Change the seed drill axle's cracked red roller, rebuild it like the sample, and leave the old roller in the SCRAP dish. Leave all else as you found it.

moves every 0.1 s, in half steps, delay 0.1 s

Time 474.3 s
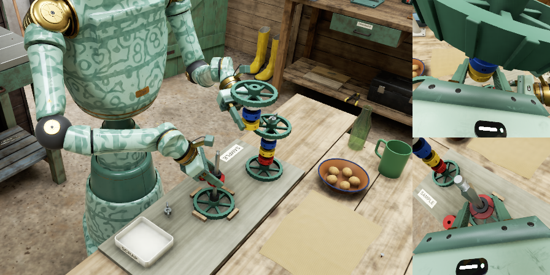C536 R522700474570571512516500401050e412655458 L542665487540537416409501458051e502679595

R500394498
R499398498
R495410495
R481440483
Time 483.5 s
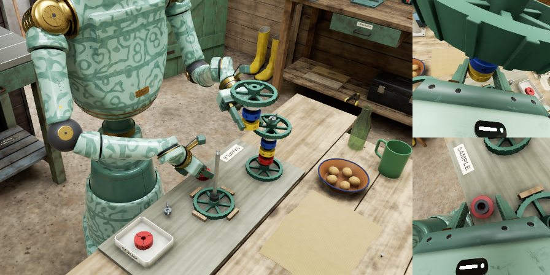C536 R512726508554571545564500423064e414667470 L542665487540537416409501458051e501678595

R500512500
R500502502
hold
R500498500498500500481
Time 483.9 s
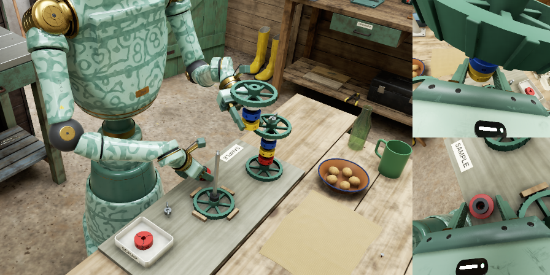C536 R513728508554571545564500423064e415667472 L542665487540537416409501458051e501678595

hold
hold
hold
R498496501500500498492
R498486501
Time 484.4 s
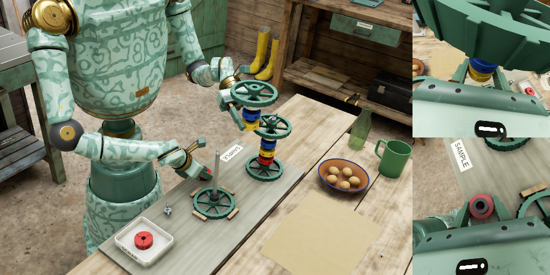C536 R513728508554571545564500423050e415667472 L542665487540537416409501458051e501678595

R500470500
R501448496500502500500
R500430492500506500500
R501420486500510500500
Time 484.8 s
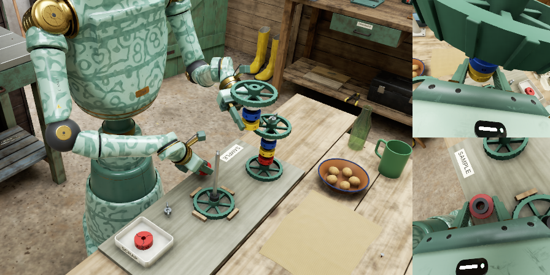C536 R513720507555571544562499422050e413666469 L542665487540537416409501458051e501678595

R503418478500512500500
R503422472502516500500
R505422468502518500500
R504422466500520500500
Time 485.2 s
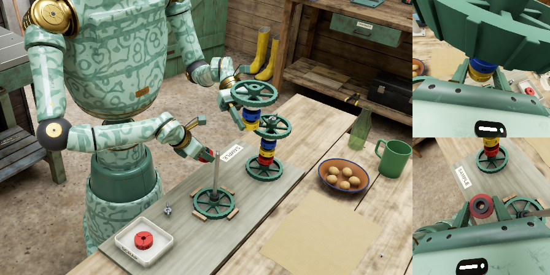C536 R513702502560571538554500416050e411660463 L542665487540537416409501458051e501678595

R504420466498520500500
R504422466500520500500
R504422466500520500500
R504422466500520500500
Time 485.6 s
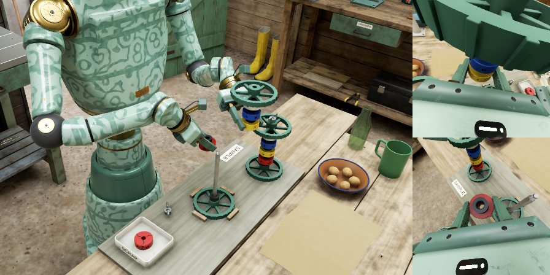C536 R514684494565571528540500408050e410654457 L542665487540537416409501458051e501678595

R506424464500520500500
R510434457500522500500
R514448448498526500500
R522480443498528500500
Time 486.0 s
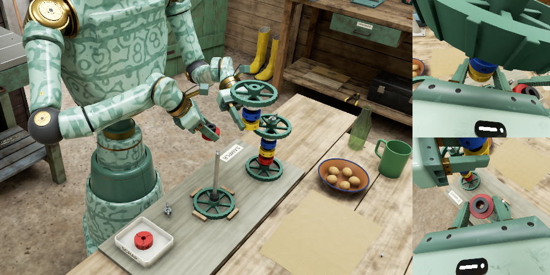C536 R516669485568571517524500403050e412647452 L542665487540537416409501458051e501678595

R525510446500526500500
R522522460500520498500
R514520477498512500500
R504510491
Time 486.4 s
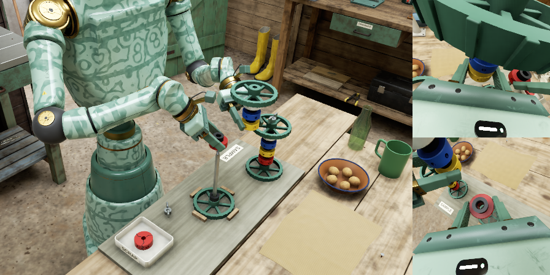C536 R522671474570571505506500400050e415647453 L542665487540537416409501458051e501678595

hold
R498500501
hold
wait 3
R498506501
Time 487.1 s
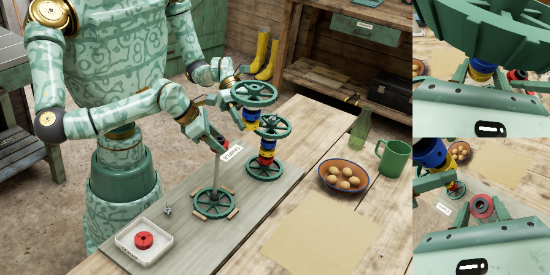C536 R522672474570571504506500400050e415647453 L542665487540537416409501458051e501678595

R495514503
R495520503500502498500
R498524501
R498528501500500500500
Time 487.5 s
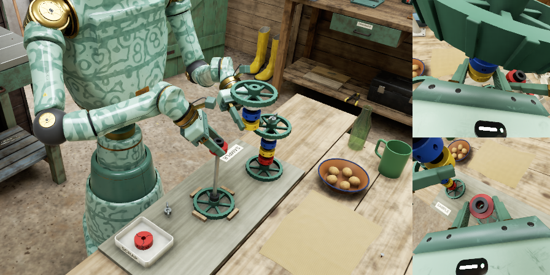C536 R522675474571571504506500400050e414649454 L542665487540537416409501458051e501678595

R500530502
R498542501
R498558501
R500576502
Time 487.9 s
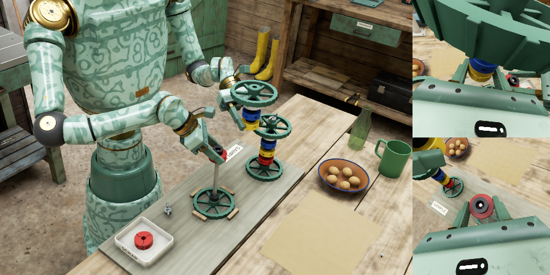C536 R522683474570571504506500400050e413652456 L542665487540537416409501458051e501678595

R498588501
R498592501
R498590501
R497578503
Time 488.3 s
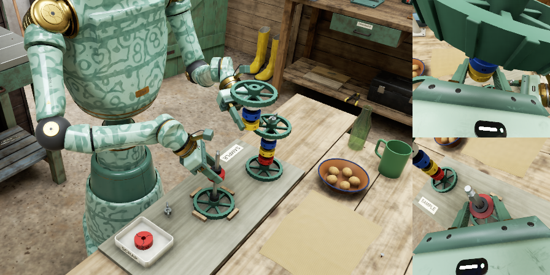C536 R522705474570571504505500400050e411661463 L542665487540537416409501458051e501678595

R497564503
R497544503
R497524503502498500514
R497510503
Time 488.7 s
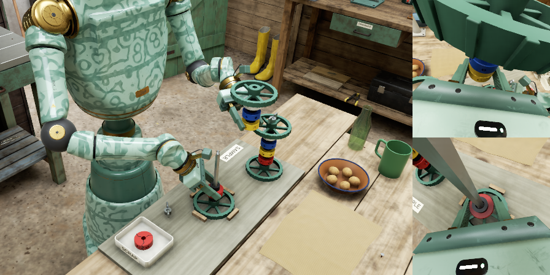C536 R522717474571571503505499400050e412664466 L542665487540537416409501458051e501678595

R500500502500500500500
hold
R498496500
R490490500
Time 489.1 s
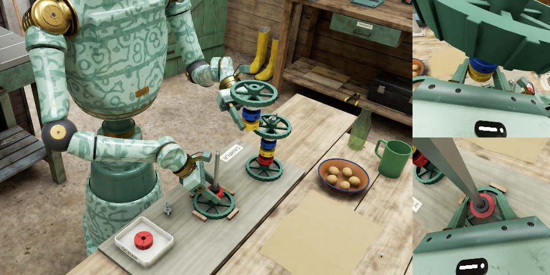C536 R522718474571571504506500400064e412664466 L542665487540537416409501458051e501678595

R480480499
R464468498499500504503
R449464496500498510500
R445480491497496520500 L494498499
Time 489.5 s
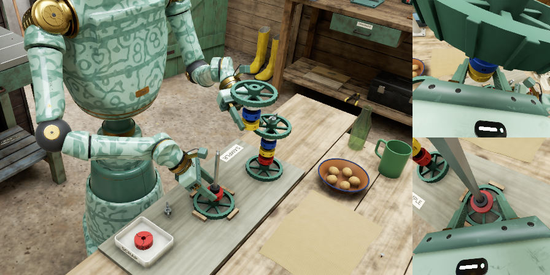C536 R517714473570572504506500400067e408662464 L542665487540537416409501458051e501678595

R447498488497496530500 L487500493
R452506487496494534500 L477504486
R454508487496494536500 L466508480500502500500
R452510487498494536500 L452512470
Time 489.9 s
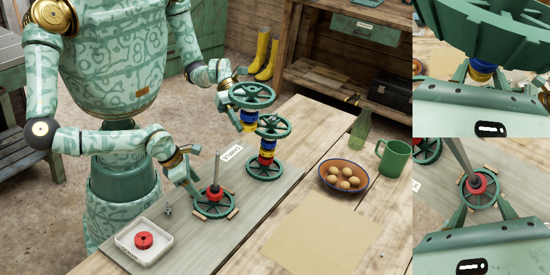C536 R506712471554584504509499400067e405657458 L539666485540537416409501458051e499679594

R452510485498494536500 L443514464498502500500
R452508485496494536500 L439516463498504500500
R454506485496494536500 L443518464
R454506487496494536500 L452514470
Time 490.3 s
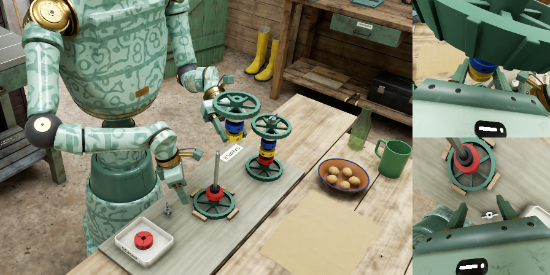C536 R496715467530595503514499401067e408652455 L528670477538537415409501459051e492680588

R454506487496496534500 L460510476500502500500
R462504489497496530500 L473504485
R471502491497496522500 L483500492
R485500494499498512500 L492498498
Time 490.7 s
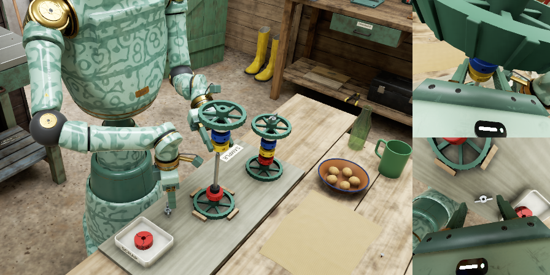C536 R486716464506600501518500402067e413649454 L520673471537538415408501460051e486679584

R494500499
R498500501 L498496501
hold
hold
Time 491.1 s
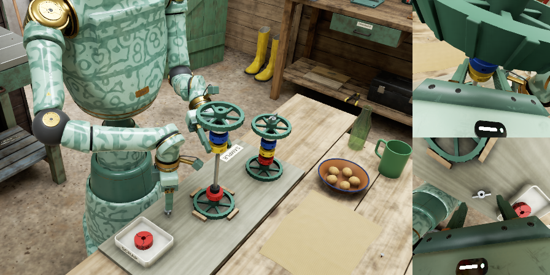C536 R484717464500600500519500402067e414648454 L519674471537538415408501460051e486679584

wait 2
R500508502 L501502504
R500522502498502500500 L503510505
R500538500498504500500 L501518502
R500548500500506500500 L500522502
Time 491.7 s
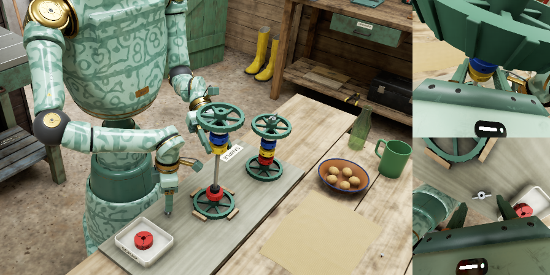C536 R484719464500600500518500402067e414650455 L519675471537537415408500460051e486680585

R498542500 L498524501
R498526500500500500478 L498526501
R500512502 L500536502
L500546502e507504514
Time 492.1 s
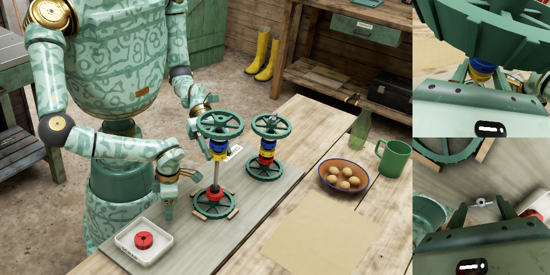C536 R484728463500600500516500401058e415653458 L519682471537538415408501460051e486680586

L498556501
L500564502
L499566504
R500500502500500500490 L499564504
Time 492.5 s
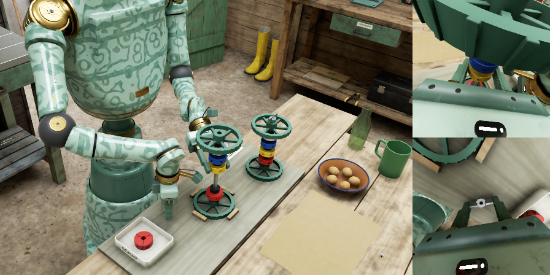C536 R484728463500600500516500401051e415653458 L519695471537537415408501461051e486681589

R500490502 L498560501
R500474502 L498552501
R500448500 L497536503
R503426503500502500500 L497518503
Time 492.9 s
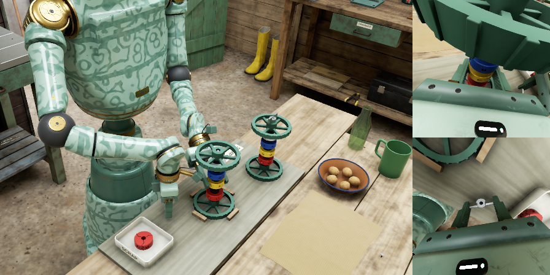C536 R484726463500600500516500401051e415652457 L519709471537537415408500461051e483681588

R508412508 L499506504
R514404510500504500500 L499502504
R520402513500504500500
R523402516500504502500
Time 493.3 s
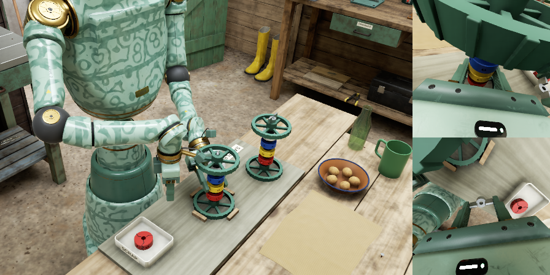C536 R487705465501600500514500401051e416642451 L519711471537537415408500461051e483681588

R529404517500506502500
R535406516500506500500
R543410518500504500500
R554418517500504500500
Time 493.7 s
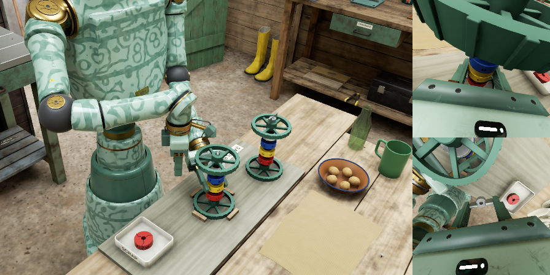C536 R493684469500600500510500400051e426631449 L519711471537537415408500461051e483681588

R568432518500506500500
R578448518500506500500
R580476517498506500500
R575500513
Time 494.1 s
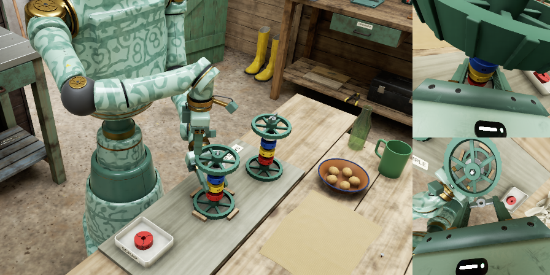C536 R509671473499600500506500400051e442623455 L519711471537537415408500461051e483681588

R555508509499502498500
R532510505
R512506503
R502502500
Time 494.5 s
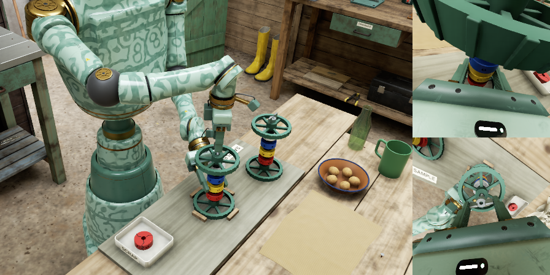C536 R519673475500600500504500400051e448623461 L519711471537537415408500461051e483681588

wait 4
R500498500
hold
hold
hold
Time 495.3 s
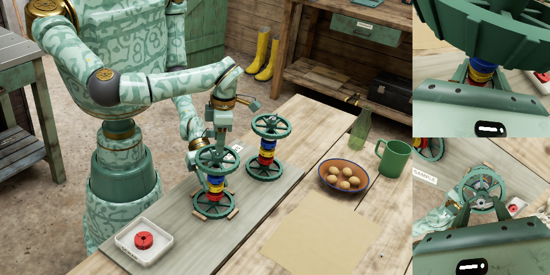C536 R519673475500600500504500400051e449623461 L519711471537537415408500461051e483681588

R499502498
R499504496500502500500
R499508498
R500512502
R500512502
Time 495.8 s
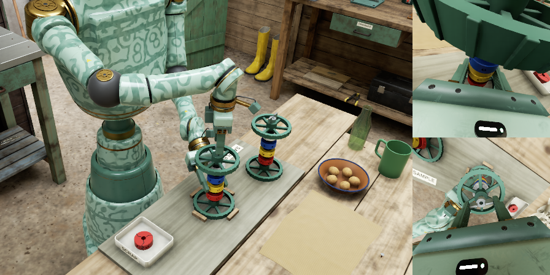C536 R519674474500600500503500400051e449624461 L519711471537537415408500461051e483681588

R500510500500504500500
R500508500500532500500
R500508500500564500500
R500500500499578498500
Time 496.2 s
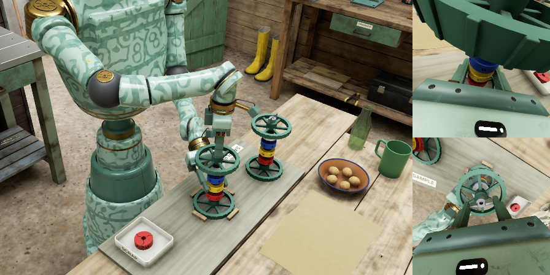C536 R519676475500600500493500400051e449625462 L519711471537537415408500460051e483681588

R502500500498576500513
R502500500498546500500
R500500500498516500500
hold
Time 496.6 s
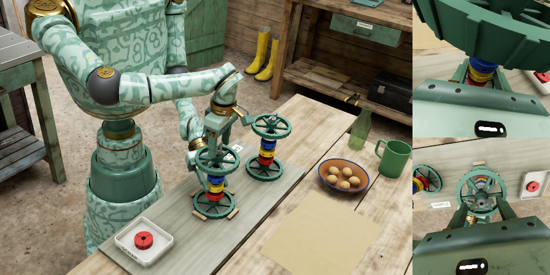C536 R520676475500600501446500416064e449622461 L519711471537537415408500461051e483681588

R496498501
R484492508
R471486512
R466488496e470502479
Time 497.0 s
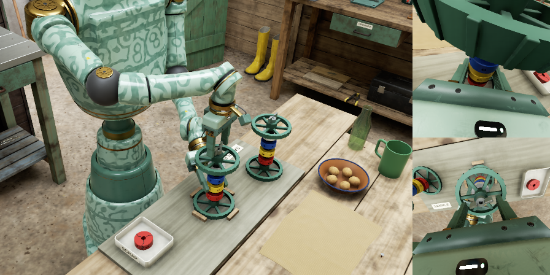C536 R518676475500600500445500416064e447622460 L519711471537537415408500461051e483681588

R470494479500496500500
R505500477500484500500
R542502479500468500500
R552500471500462502500
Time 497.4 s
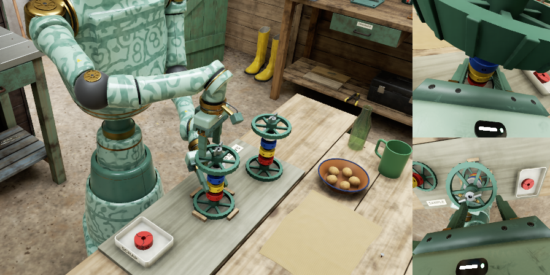C536 R514674472500600500450500413064e443623457 L519711471537537415408500460051e483681588

R542498461500462500500
R520498458500462500500
R499500459500462500500
R479500468498462500500
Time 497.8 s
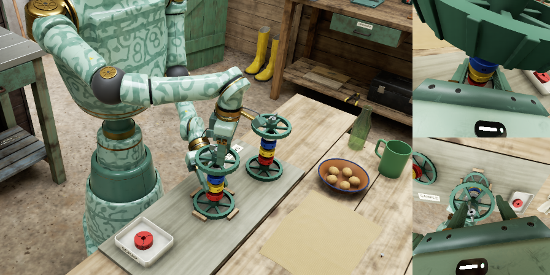C536 R523675465499600501478501403064e451623463 L519711471537537415408500461051e483681588

R467500484498462500500
R466500506500462500500
R472500524502462500500
R491500539500462500500
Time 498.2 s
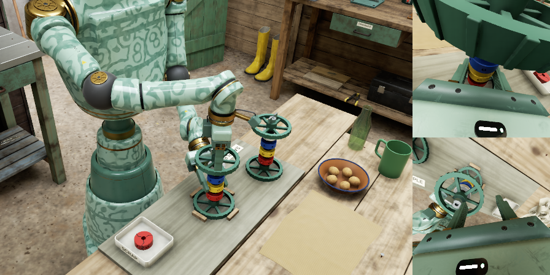C536 R517675461500600500507500400064e445625459 L519711471537537415408500461051e483681588

R512500546500462500500
R533500545502462500500
R549498536502462500500
R557498520502462500500
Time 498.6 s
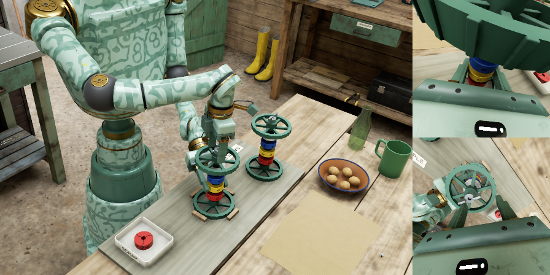C536 R519675469500600500536500407064e447626461 L519711471537537415408500460051e483681588

R555498501500462500500
R541498483500462500500
R524498469500464500500
R500498463500464498500
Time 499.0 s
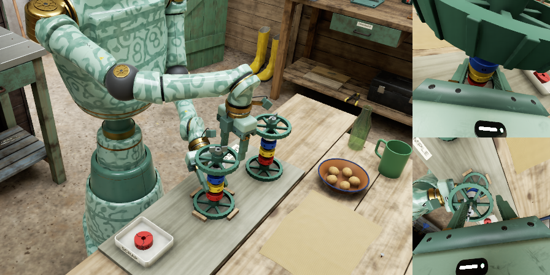C536 R530675469499600501564501423064e459623473 L519711471537537415408500461051e483681588

R481500469499462498500
R467500484498462500500
R464500504500462500500
R471500528500462500500
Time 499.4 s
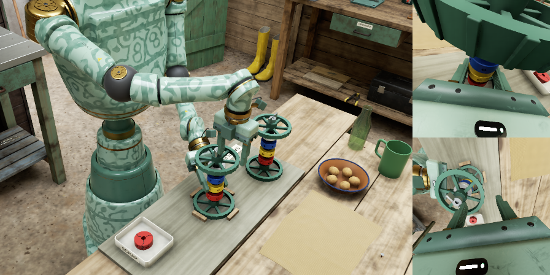C536 R527675464500600500581500442064e455625469 L519711471537537415408500461051e483681588

R479500546500462502500
R497500557501462502500
R515500559502462500500
R533500551502462500500
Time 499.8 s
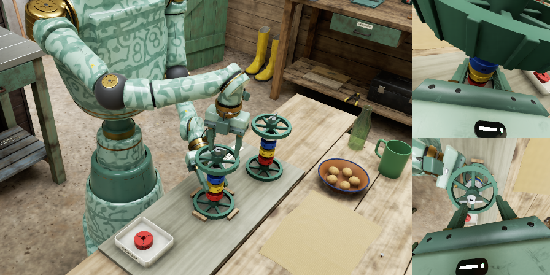C536 R523675472500600499595500468064e452629466 L519711471537537415408500460051e483681588

R541498534502462500500
R541498510502462500500
R536498488500462500500
R519500474500462500500
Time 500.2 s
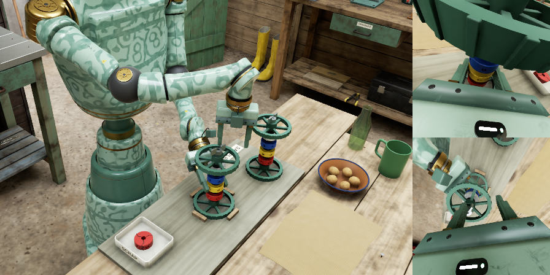C536 R531675479499600500600501498064e459627475 L519711471537537415408500461051e483681588

R504498466500466498500
R498498475500480498500
R498500489
R500500500498498500500
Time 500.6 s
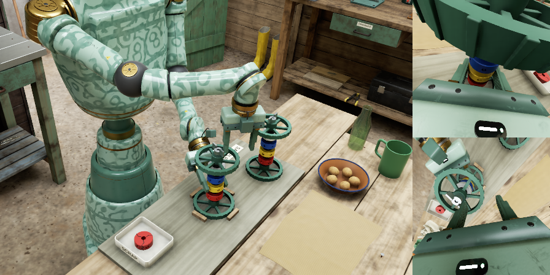C536 R533675474500600501598500521064e461625477 L519711471537537415408500461051e483681588

hold
hold
R480500487
R461500481
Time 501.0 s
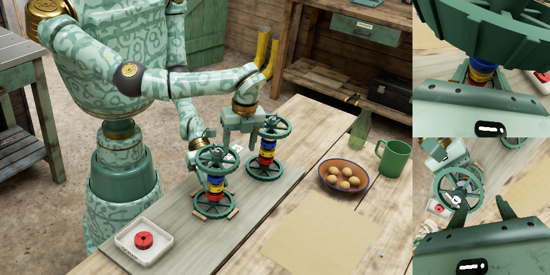C536 R533675473500600500598500522064e460626475 L519711471537537415408500461051e483681588

R453500497
R456500522
R473500543
R495500554
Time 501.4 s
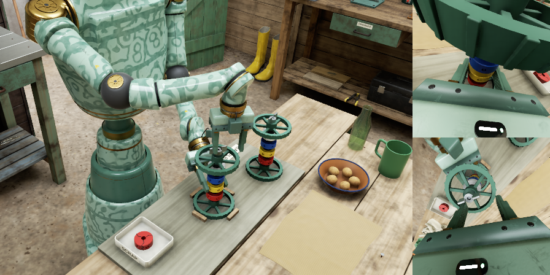C536 R524675474501600499598500522064e452631468 L519711471537537415408500461051e483681588

R520500546
R539498526
R546498498
R541498473
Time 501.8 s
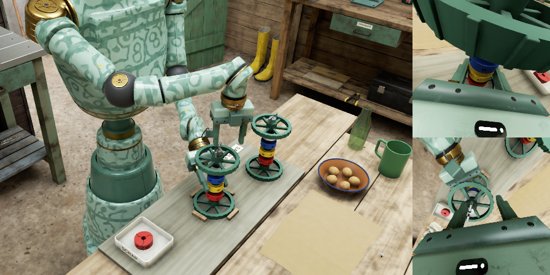C536 R528676482500600500598500522064e457630473 L519711471537537415408500461051e483681588

R519498453
R496500448
R473500459
R457500482
